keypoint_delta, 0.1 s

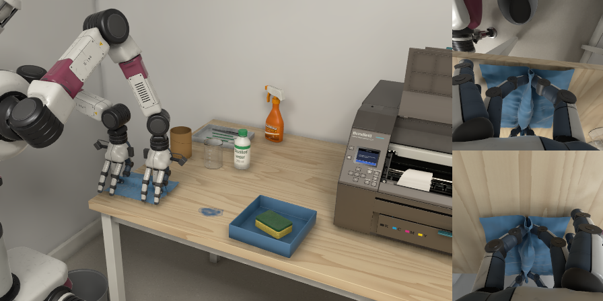R -200 785 1413, 0 100 0, -36 0 -93, 0, tips 0 -9 146, 23 78 145, 0 7 148, -23 77 145. L -342 792 1480, 1 100 3, 42 -3 90, 0, tips 0 12 142, 23 -91 138, 0 -5 142, -23 -90 139. Camera 807, 1 42 91, 100 -2 0

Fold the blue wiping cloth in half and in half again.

R500501500t500515493i500500500m500477489r500501500 L500501500500501500500501500t500493498i500507504m500508497r500507504
